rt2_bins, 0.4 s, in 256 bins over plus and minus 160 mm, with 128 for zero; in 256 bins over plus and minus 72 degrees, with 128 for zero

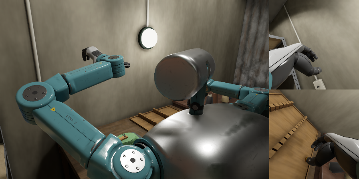R 504 -568 105, -3 -13 -99, 99 -17 -1, 37, tips 15 21 124, 24 73 126, 6 73 125. L 589 110 470, 84 -1 -55, -53 -23 -81, 31, tips 15 -24 125, 24 -70 125, 6 -70 125. Base. Camera -218 432 614, 78 -55 -30, -58 -82 0

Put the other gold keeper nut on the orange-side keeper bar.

0 142 95 113 139 126 146 157 128 128 128 128 128 128 128 128 128 128 128 128 128 128 128 171 128 128 128 128 128 128 128 128 128 128 128 128
